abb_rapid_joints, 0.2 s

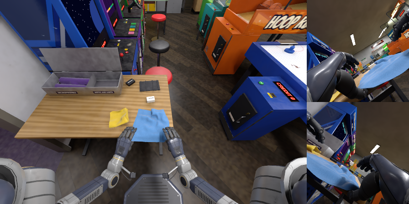R joints -53 -27 8 76 33 52 -21, 379 -75 32, 81 29 -50, 47 17 87, 72, tips 15 3 124, 21 90 126, 4 90 126, -12 90 122, -28 92 108. L joints -63 -33 16 77 39 55 -19, 381 117 32, 81 -29 -50, -47 17 -87, 72, tips 15 -3 124, 21 -90 125, 4 -90 126, -13 -91 121, -27 -92 108. Torso joints 655. Base. Head 0 52. Camera 106 0 709, 61 0 -79, 0 -100 0
T_ROB_R: MoveAbsJ [-52.5,-27.3,8.5,76.2,33.0,51.8,-21.0], vmax, fine, tool0;
T_ROB_R: g_MoveTo 72.0;
T_ROB_R: Set_thumb [15.0,3.1,124.5];
T_ROB_R: Set_index [20.9,90.1,125.8];
T_ROB_R: Set_middle [4.0,90.1,125.5];
T_ROB_R: Set_ring [-12.5,90.3,121.7];
T_ROB_R: Set_little [-27.7,92.2,108.2];
T_ROB_L: MoveAbsJ [-63.2,-32.6,15.7,76.9,38.5,54.8,-19.0], vmax, fine, tool0;
T_ROB_L: g_MoveTo 71.5;
T_ROB_L: Set_thumb [14.7,-3.4,124.1];
T_ROB_L: Set_index [21.1,-90.2,125.2];
T_ROB_L: Set_middle [3.8,-89.8,125.5];
T_ROB_L: Set_ring [-13.0,-90.6,121.5];
T_ROB_L: Set_little [-27.3,-91.8,108.3];
Set_torso [654.7];
Set_base [0.0,0.0,0.0];
Set_head [0.0,52.0];

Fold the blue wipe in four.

T_ROB_R: MoveAbsJ [-52.4,-27.4,8.4,76.5,33.0,51.7,-21.1], vmax, fine, tool0;
T_ROB_R: g_MoveTo 72.2;
T_ROB_R: Set_thumb [15.0,2.8,124.4];
T_ROB_R: Set_index [20.9,90.3,125.8];
T_ROB_R: Set_middle [4.1,90.2,125.5];
T_ROB_R: Set_ring [-12.4,90.5,121.7];
T_ROB_R: Set_little [-27.7,92.3,108.1];
T_ROB_L: MoveAbsJ [-63.0,-32.7,15.6,77.1,38.5,54.7,-19.1], vmax, fine, tool0;
T_ROB_L: g_MoveTo 71.9;
T_ROB_L: Set_thumb [14.9,-2.8,124.1];
T_ROB_L: Set_index [21.0,-89.9,125.1];
T_ROB_L: Set_middle [3.8,-90.0,125.5];
T_ROB_L: Set_ring [-12.9,-90.8,121.5];
T_ROB_L: Set_little [-27.4,-92.4,108.4];
